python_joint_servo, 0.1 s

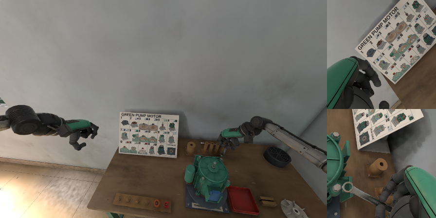R joints 52 47 -57 70 86 -61 -42, 546 -274 229, -8 -9 -99, 60 79 -12, 0, tips 18 34 106, 19 54 108, 7 45 62, -11 35 94, -22 42 51. L joints 33 105 -45 128 78 -38 25, 388 349 371, 0 0 -100, -98 21 0, 15, tips 17 -26 106, 18 -68 108, 6 -44 74, -10 -40 66, -21 -39 59. Torso joints 436. Base. Camera 90 10 755, 83 9 -55, 11 -99 0
right.servo_j([0.907, 0.819, -0.997, 1.221, 1.495, -1.063, -0.731])
right.gripper.move(0.000)
right.move_thumb(0.018, 0.034, 0.106)
right.move_index(0.019, 0.054, 0.108)
right.move_middle(0.007, 0.045, 0.062)
right.move_ring(-0.011, 0.035, 0.094)
right.move_little(-0.022, 0.042, 0.051)
left.servo_j([0.573, 1.839, -0.794, 2.238, 1.358, -0.656, 0.434])
left.gripper.move(0.015)
left.move_thumb(0.017, -0.026, 0.106)
left.move_index(0.018, -0.068, 0.108)
left.move_middle(0.006, -0.044, 0.074)
left.move_ring(-0.010, -0.040, 0.066)
left.move_little(-0.021, -0.039, 0.059)
torso.move(0.436)
base.move(0.000, 0.000, 0.000)

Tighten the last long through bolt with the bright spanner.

right.servo_j([0.909, 0.805, -1.004, 1.214, 1.499, -1.084, -0.775])
right.move_thumb(0.018, 0.039, 0.104)
right.move_index(0.020, 0.051, 0.106)
right.move_little(-0.021, 0.041, 0.052)
left.move_thumb(0.017, -0.026, 0.107)
left.move_little(-0.021, -0.040, 0.059)
